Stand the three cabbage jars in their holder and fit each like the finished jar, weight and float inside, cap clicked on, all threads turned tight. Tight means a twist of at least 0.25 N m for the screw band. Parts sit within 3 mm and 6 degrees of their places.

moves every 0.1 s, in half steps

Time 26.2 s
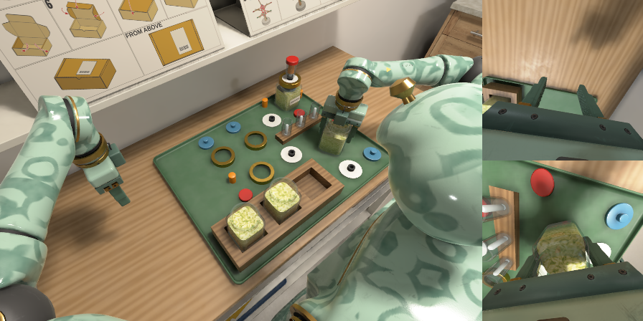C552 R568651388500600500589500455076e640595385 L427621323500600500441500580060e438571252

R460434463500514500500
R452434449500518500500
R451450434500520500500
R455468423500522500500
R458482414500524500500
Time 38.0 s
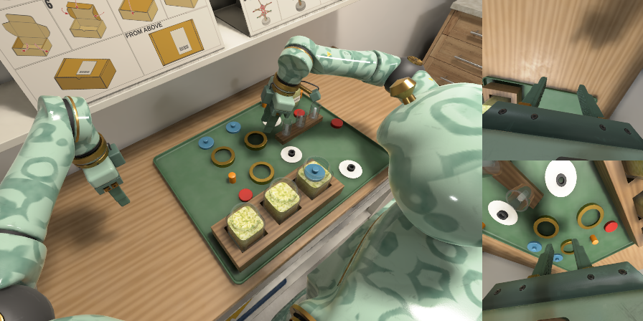C552 R512634384470595496510499400036e599599391 L427621323500600500441500580060e438571252

R441544566501532522500
R445544561502532520500
R446542558504532520500
R449540554504532520500
R451538551504532518500
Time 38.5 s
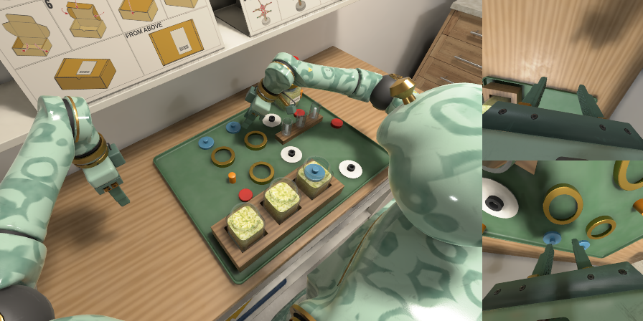C552 R496646402453588510477499403036e594610390 L427621323500600500441500580060e438571252

R456534546507530517500
R460532543507528517500
R470524532506522515500
R485512514
R495504502501504503500
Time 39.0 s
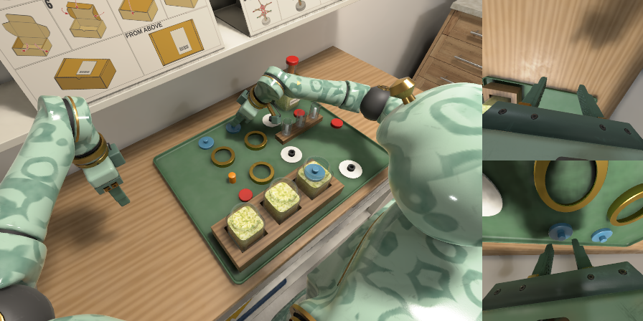C552 R489652411447582522461500408036e589617387 L426621323500600500441500580060e438571252

hold
hold
R501498498
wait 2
R495516502
R488530504500500500490
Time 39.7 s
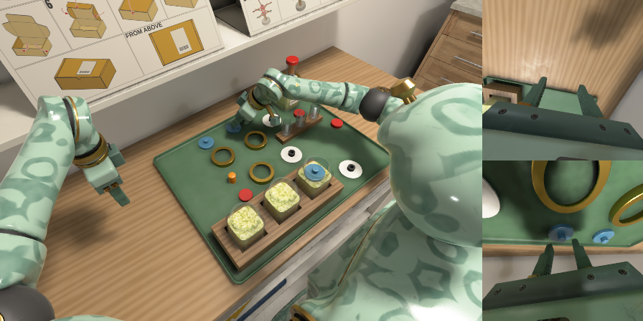C552 R488655411447582523460500408036e588617387 L427621322500600500441500580060e438571252

R486528504
R489520502
hold
R500502500
hold
R500498500500500500474
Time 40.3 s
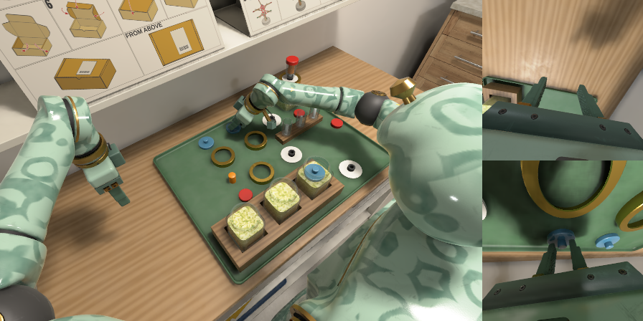C552 R486659412447582523460500408026e586620386 L427621323500600500441500580060e438571252

hold
R501498498
hold
R502494494
R502476475502498501500
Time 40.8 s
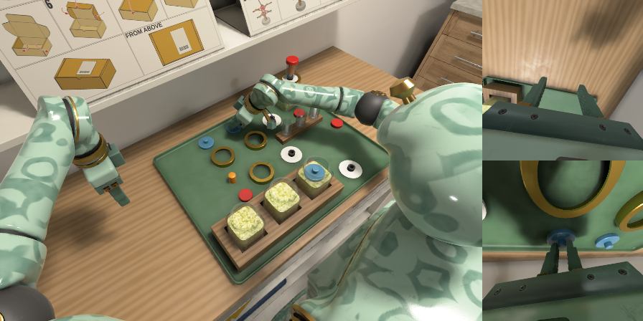C552 R486659412447582523460500408016e586619386 L427621323500600500441500580060e438571252

R502454450502496501500
R502444427500492500500
R503446412498490499500
R504446404498490499500
R504448404500490500500
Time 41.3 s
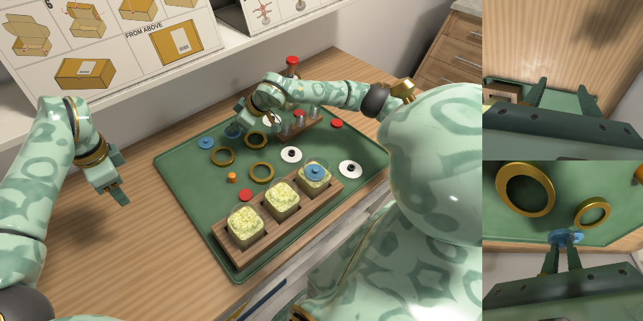C552 R486645392445581520466500406016e587614387 L426621323500600500441500580060e438571252

R505450405500490500500e485480499
R507450401500488500500
R507454401498486499500
R507456401499486497500
R508458397501486498500
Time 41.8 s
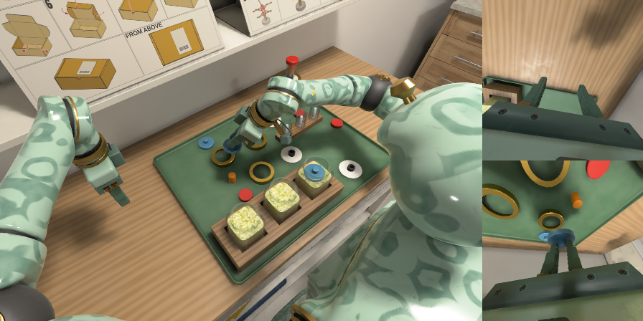C552 R488632366444581514476500403016e582607387 L427621323500600500441500580060e438571252

R509460395500484500500
R509462395500482500500
R509464395500480500500
R509468393498478499500
R509472395498478499500
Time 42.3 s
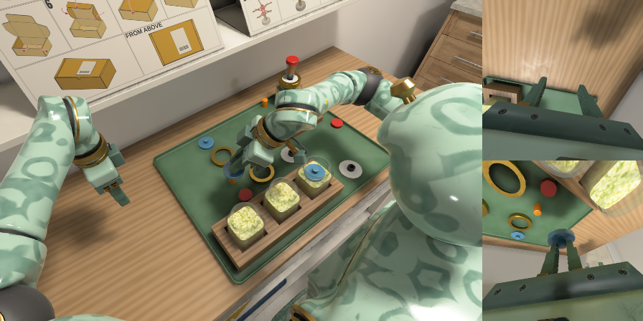C552 R490622337442582504493500400016e571599383 L427621323500600500441500580060e438571252

R507478394500476500500e449488470
R507486394500478500500
R505496406500482500500
R503504429500490500500
R504506459499494502500
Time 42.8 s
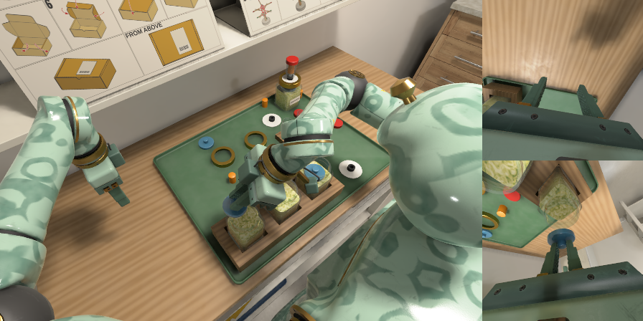C552 R491620312443582495510501401016e558596374 L426621322500600500441500580060e438571252

R503504484
R501500496
hold
hold
hold
hold
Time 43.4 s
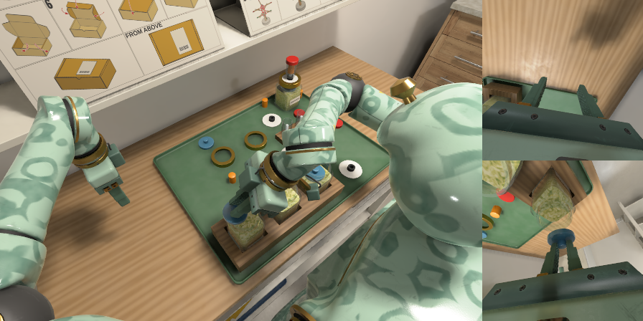C552 R491620310442581494511500401016e558596374 L426621323500600500441500580060e438571252

R520504505
R535510510
R529518508
R512526502
R501536498
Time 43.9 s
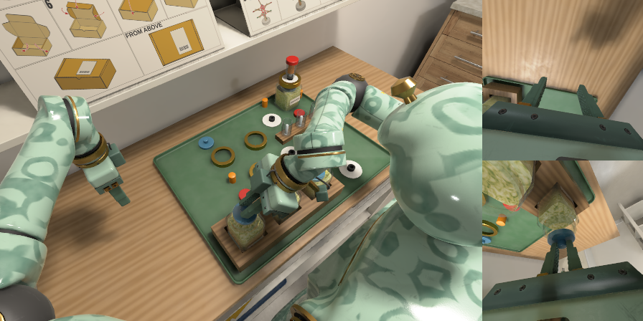C552 R496625312442581494511500401016e561599376 L427621323500600500441500580060e438571252

R500542500
R502538501
R502528501
R501516498
hold
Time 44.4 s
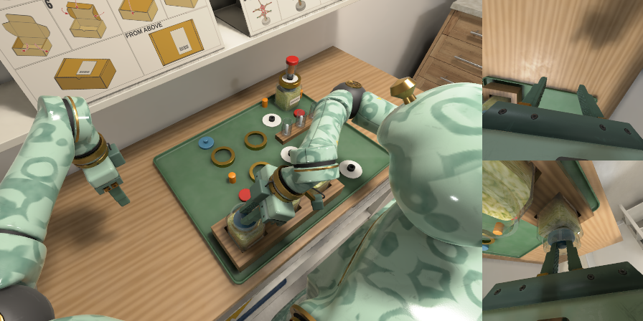C552 R496633312442581493511500401016e562605377 L426621323500600500441500580060e438571252

hold
hold
R500498500500500500510
R500498500500500500507
hold
hold
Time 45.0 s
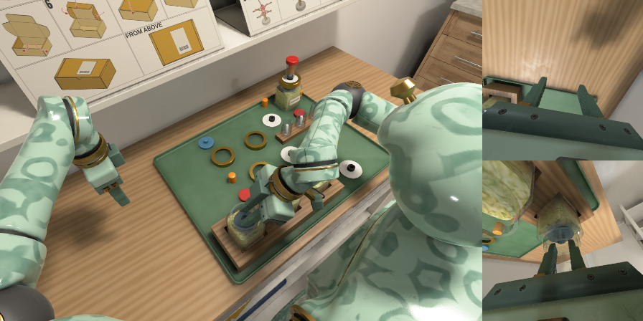C552 R496633312442581493511500401023e562605377 L427621323500600500441500580060e438571252

R502480501500502500500
R501446504
R492438529500508500513e504466506
R480462569500516500500e525484519
R472490598500520500500e538502526
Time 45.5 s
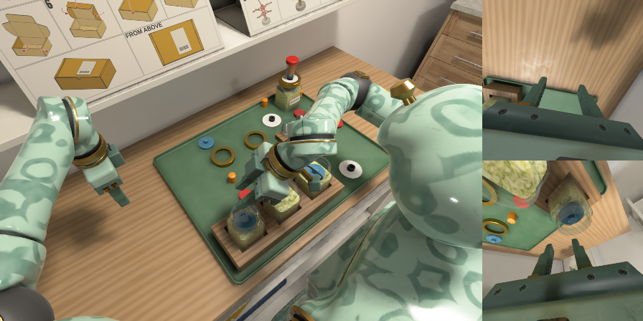C552 R493623322442581498503500400036e564599379 L426621322500600500441500580060e438571252

R470506606500520500500
R468516603500520500500
R467524601500522500500
R465532600500522500500
R466538598502522501500
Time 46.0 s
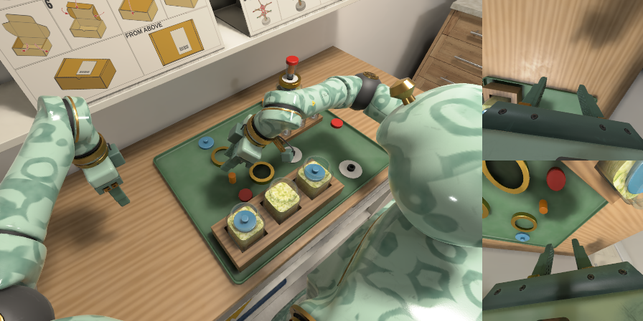C552 R484630350443582509483500401036e573603383 L427621323500600500441500580060e438571252

R465542594502522501500
R464544593502520501500e506514502
R462548591499516502500e501514498
R460550590499516502500e494522494
R462554586502514501500
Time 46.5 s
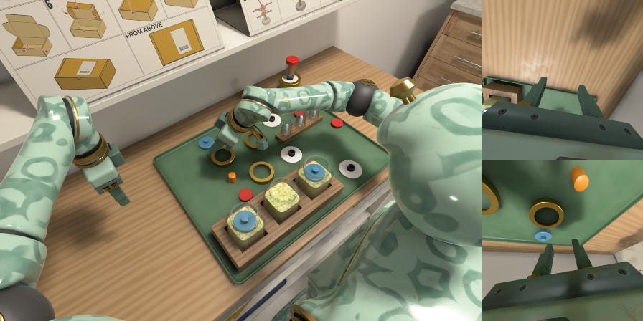C552 R475641373445582518468499405036e573608383 L427621323500600500441500580060e438571252

R460556584502512501500
R463550576502510501500
R470542564501508503500
R479528542501506503500
R491514520
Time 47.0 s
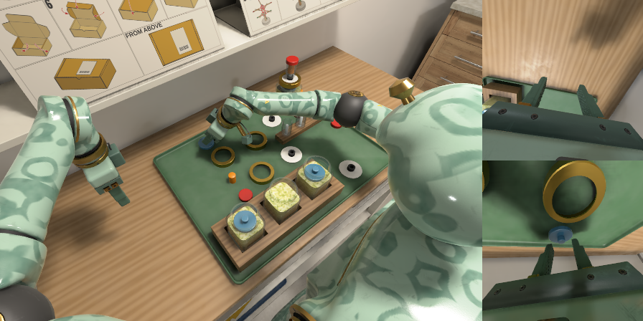C552 R466654392447582523460500408036e568614379 L426621323500600500441500580060e438571252

hold
hold
hold
hold
R491510501
R485520506500500500490
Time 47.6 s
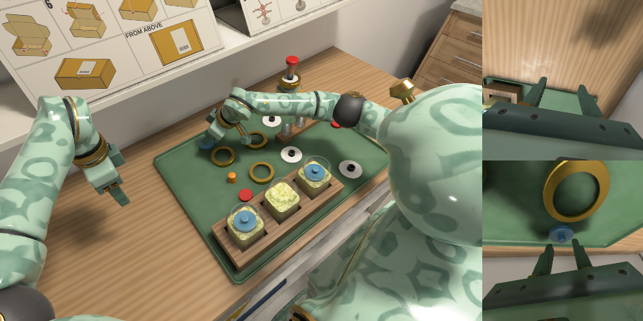C552 R465655393447581523460500408036e567615378 L427621323500600500441500580060e438571252

R485520506
R490514505
R495508502
hold
hold
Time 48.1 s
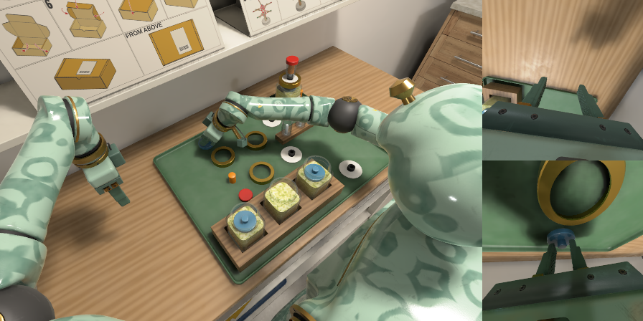C552 R463659394447581523460500408026e564616376 L427621323500600500441500580060e438571252

R503498499500500500474
hold
hold
hold
R501492496
R512466483500494500500
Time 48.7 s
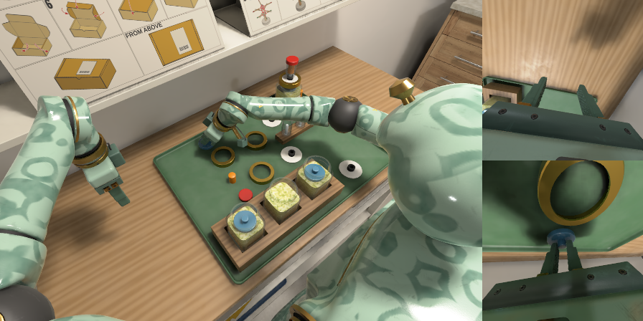C552 R463658394447582523460500408016e564616376 L426621323500600500441500580060e438571252

R524436466500486500500
R537422449500480500500
R546420435500478500500
R553428427500476500500
R557436422498474499500
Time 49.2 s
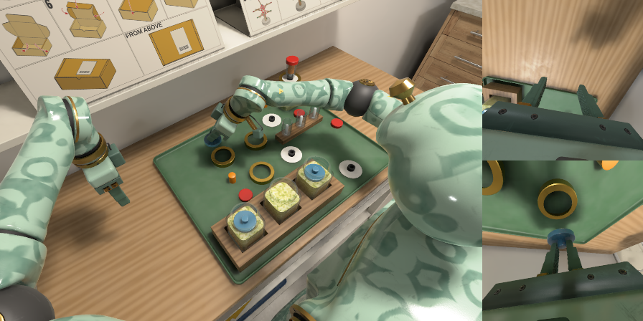C552 R473640380443581514477501403016e574608384 L426621323500600500441500580060e438571252

R560444417498476499500
R564450414501476498500
R567460411501476498500
R569466412498476499500e528492510
R569468412498476499500
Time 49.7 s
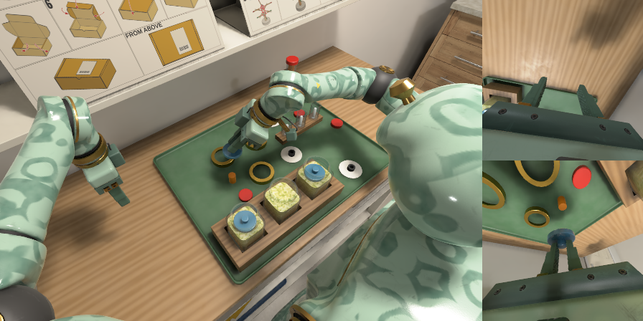C552 R490627357442581501498500400016e584602388 L426621322500600500441500580060e438571252

R569466410499474497500
R569462412501476498500
R568458413500476500500
R567454415498474499500
R564458425498472499500
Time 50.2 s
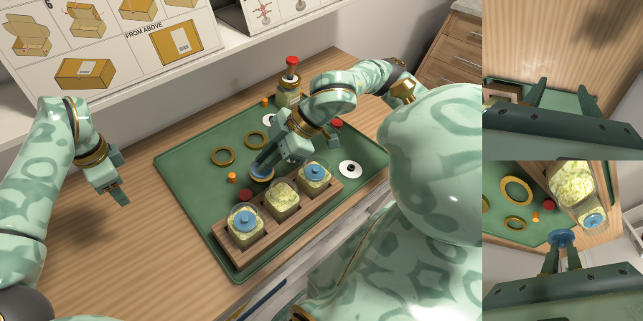C552 R508617334443581488520500402016e587597389 L427621323500600500441500580060e438571252

R547496444501472498500
R526532469500476500500
R512534485498486499500
R506514496
R503502497
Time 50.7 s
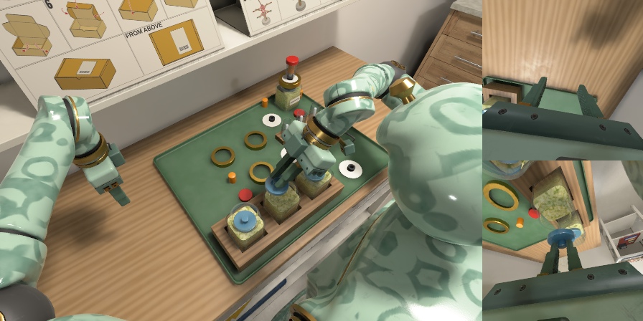C552 R515620326446581479536500407016e588600389 L427621323500600500441500580060e438571252

R501500498
hold
hold
hold
hold
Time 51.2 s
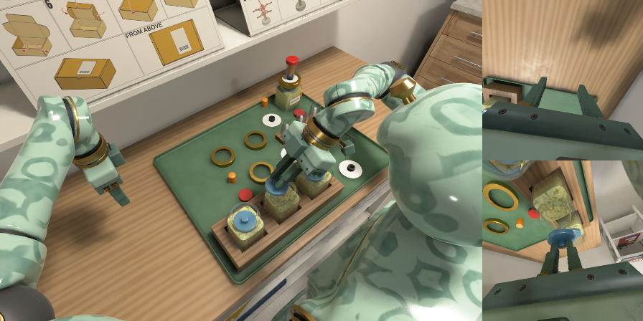C552 R514620326446581479536500407016e588600389 L427621323500600500441500580060e438571252

R513502505
R524504510
R526504511
R519506507
R509514503
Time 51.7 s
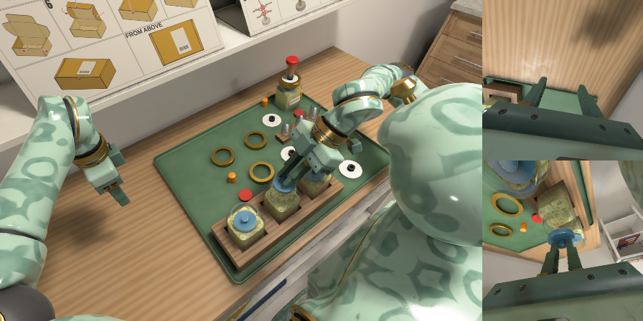C552 R519622328446581479536500407016e594602391 L427621323500600500441500580060e438571252

R504524501
R502536501
R500542500
R500538500
R501530498
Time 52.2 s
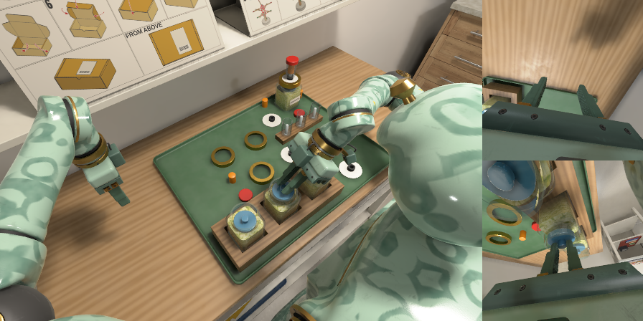C552 R519631329446581479536500407016e596608390 L427621323500600500441500580060e438571252

R503516499
hold
hold
hold
R500498500500500500510
R500498500500500500507
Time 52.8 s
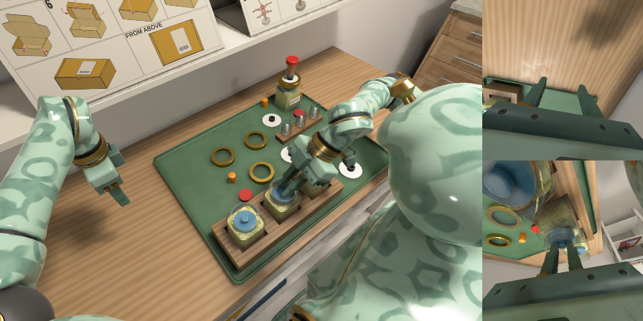C552 R519633329446581479536500407026e597609390 L427621323500600500441500580060e438571252

hold
hold
R499480502500498500500
R500446506501496498500
R505434529505492491517
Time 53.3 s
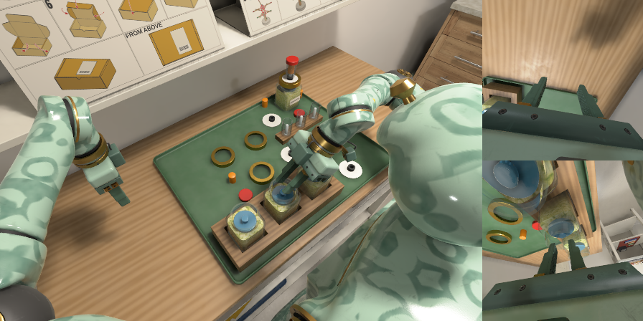C552 R519628329447582478537500407023e596605391 L427621323500600500441500580060e438571252

R516444563510484482500
R527462588510478476500
R532482596512476477500
R535508595515476475500
R535536588517476476500
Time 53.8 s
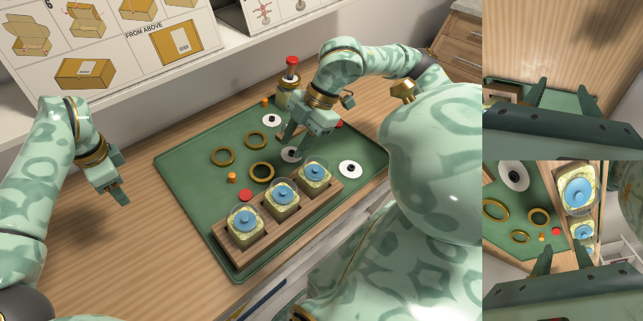C552 R525620349465591479552500415040e605593392 L427621323500600500441500580060e438571252

R531562581517476476500
R528578573518478479500
R523588569520478479500
R519590568522478480500
R513584560521478482500
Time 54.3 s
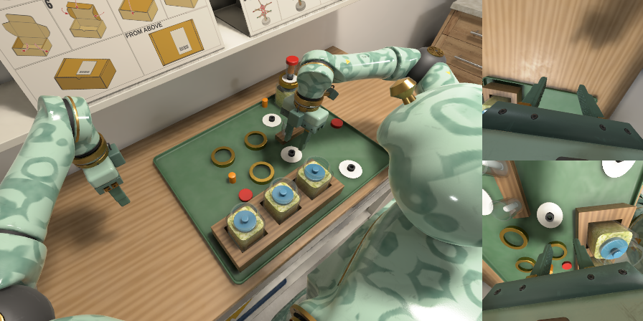C552 R533641372491599490571500430040e608593392 L427621323500600500441500580060e438571252

R510572550520480484500
R505550534515486488500
R501524515
hold
R500500500502500501500
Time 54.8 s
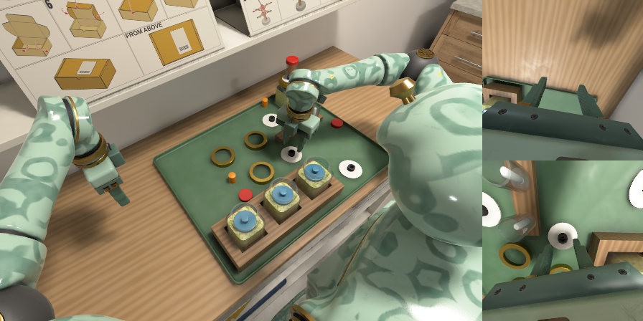C552 R534652379500600500578499438040e606594392 L427621323500600500441500580060e438571252

hold
hold
R502520501
R504542501500500500490
R504544501
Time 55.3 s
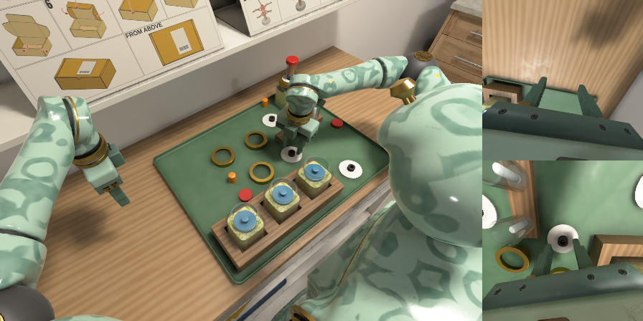C552 R535657380500600500578500438030e606597392 L427621322500600500441500580060e438571252

R502532501
R502514501
hold
hold
R501500498500500500470
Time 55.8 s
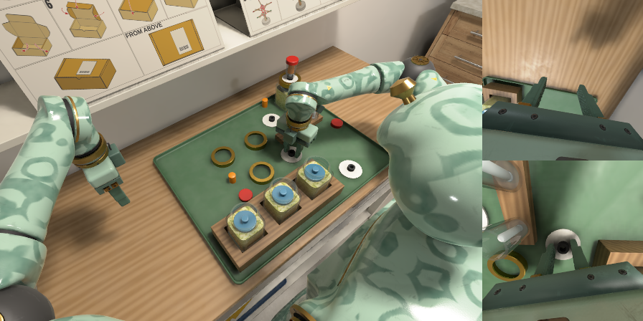C552 R535661380500600500578500438030e606599392 L427621323500600500441500580060e438571252

hold
hold
hold
R501494498
R503464492
R506430487
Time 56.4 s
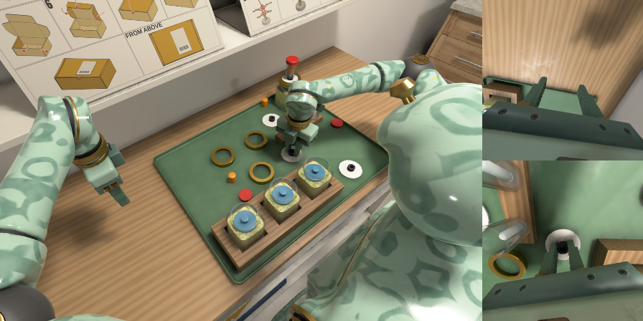C552 R535658379500600500578500438020e606597392 L426621323500600500441500580060e438571252

R510410478
R511404468e503456497
R511402462
R513406456
R516410448
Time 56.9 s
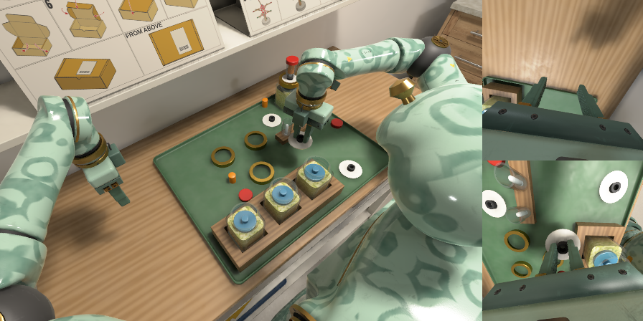C552 R538633371500600500578500438020e607585391 L426621323500600500441500580060e438571252

R517418438
R518446424
R519476414
R523500421
R523514438
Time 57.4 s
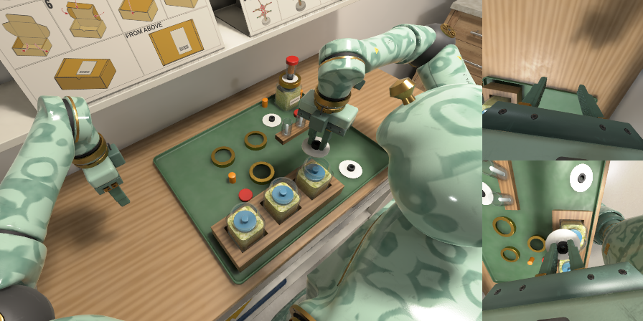C552 R542621352500600501578501438020e603578389 L426621322500600500441500580060e438571252

R515514463
R506508483
hold
hold
hold
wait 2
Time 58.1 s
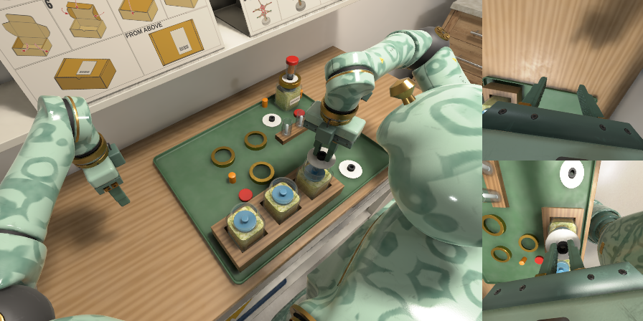C552 R544623347500600500578500438020e602580389 L427621323500600500441500580060e438571252

R495504496
R492508493
R494514494
R499516497
R501518498
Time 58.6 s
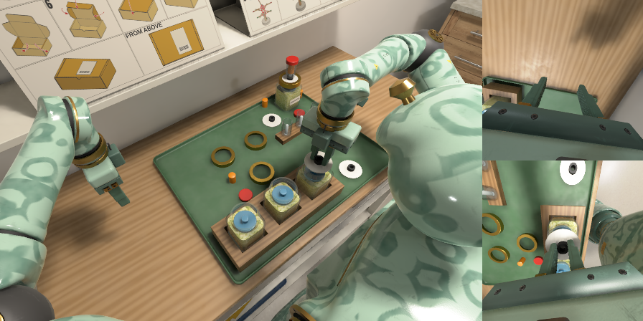C552 R543626346500600500578500438020e600581390 L427621323500600500441500580060e438571252

R500518500
hold
R503502499
hold
hold
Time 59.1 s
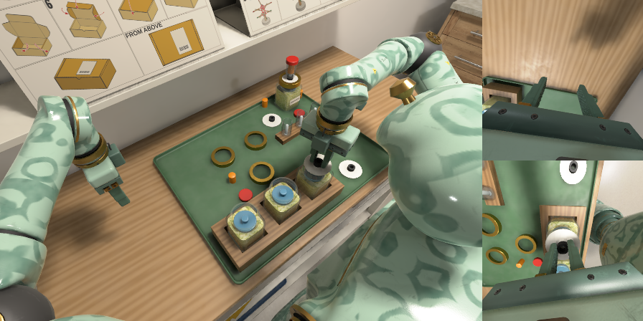C552 R543628346500600500578500438020e600583390 L427621323500600500441500580060e438571252

R500500500500500500514
hold
hold
hold
R502494501
R510478508
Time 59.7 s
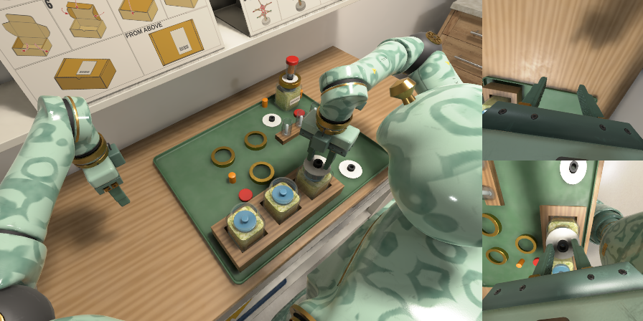C552 R543628346500600500578500438034e600582390 L427621323500600500441500580060e438571252

R521466518
R545486530499496502500
R567516540499494502506
R575540539497490501500
R574552532495486502500
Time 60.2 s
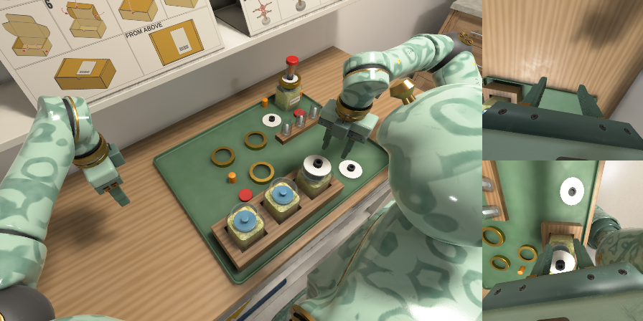C552 R556629354499600499581500441040e620584390 L427621323500600500441500580060e438571252

R567558527492482504500
R562566530492478506500
R557570530492480504500
R556568528495484502500
R547558523497488503500
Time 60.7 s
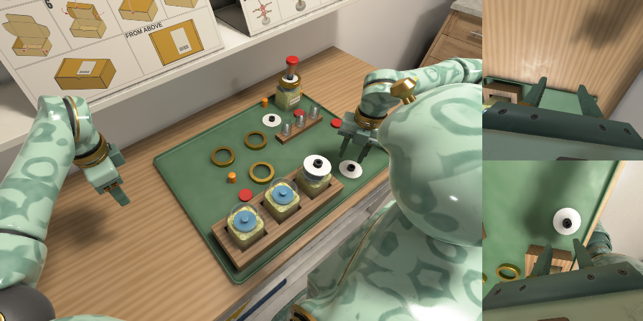C552 R573647362495599491590500456040e646596382 L427621323500600500441500580060e438571252

R536546517497492501500
R520526509
R507508505
R502500501
R500500500500500500500
